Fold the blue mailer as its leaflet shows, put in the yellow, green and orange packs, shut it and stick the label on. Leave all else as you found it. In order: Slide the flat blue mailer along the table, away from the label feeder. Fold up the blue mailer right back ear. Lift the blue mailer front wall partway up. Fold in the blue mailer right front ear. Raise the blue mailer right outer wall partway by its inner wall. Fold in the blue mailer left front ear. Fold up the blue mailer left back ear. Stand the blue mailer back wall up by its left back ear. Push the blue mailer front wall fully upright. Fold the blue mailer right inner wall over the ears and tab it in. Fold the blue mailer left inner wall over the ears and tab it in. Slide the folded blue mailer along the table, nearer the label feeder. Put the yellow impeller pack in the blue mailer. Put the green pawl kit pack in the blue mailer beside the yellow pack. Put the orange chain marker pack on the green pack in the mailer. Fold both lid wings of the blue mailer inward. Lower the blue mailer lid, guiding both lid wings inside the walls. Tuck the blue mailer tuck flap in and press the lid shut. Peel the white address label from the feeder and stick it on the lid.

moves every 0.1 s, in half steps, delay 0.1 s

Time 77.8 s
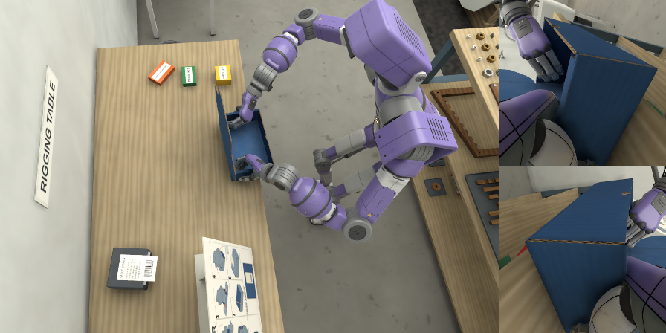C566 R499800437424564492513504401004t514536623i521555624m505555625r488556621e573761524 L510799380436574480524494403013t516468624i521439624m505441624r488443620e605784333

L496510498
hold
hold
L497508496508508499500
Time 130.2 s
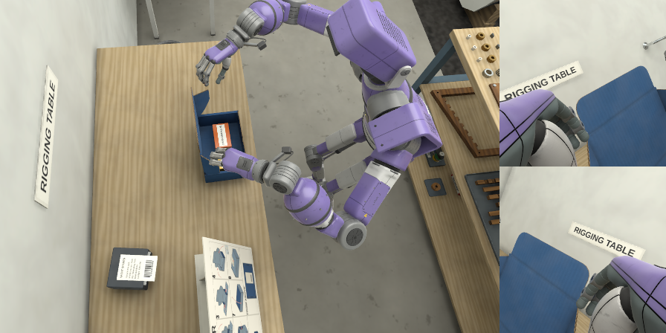C566 R484746443468585458438447442037t515520624i521573625m504572625r488574622e556749531 L497746371455585529578553467038t515480624i521427625m504427625r488426622e591762322

R502494502524460539500 L500496498465540528500
R500498502525456533500 L500498500465544524500
R496502499526452525500 L498500502469548515500
R495504495526448517500 L496502501470552507500
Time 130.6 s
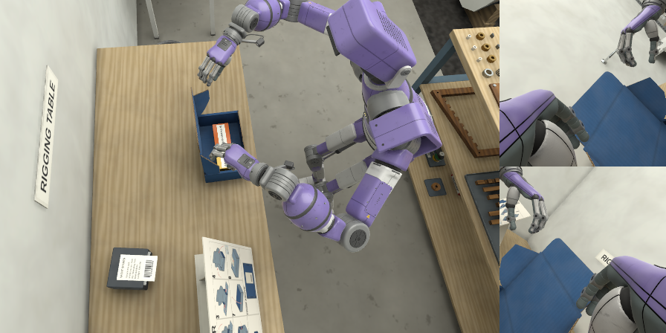C566 R484745443462584461469449420037t515520624i521573625m504572625r488574622e555747530 L497745371451584524556552436038t515480625i521427625m504427625r488426622e589758321

R495506493525444510500 L491506503474556499500
R495504493524444504500 L491506505476556496500
R495504491524444502500 L493504507477556494500
R495506491524442502500 L493504507475556494500
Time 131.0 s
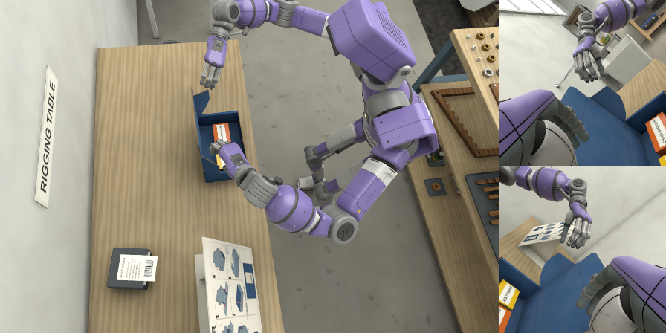C566 R483746442474589463509464407037t515520624i521573625m504572625r488574622e544744518 L495747372463589526523536410037t515480625i521427625m504427625r488426622e576751326

R495508491526444503500 L493506507475556494500
R495506491524450502500 L493506505479552494500
R497502495516468501500 L497502504487532496500
hold
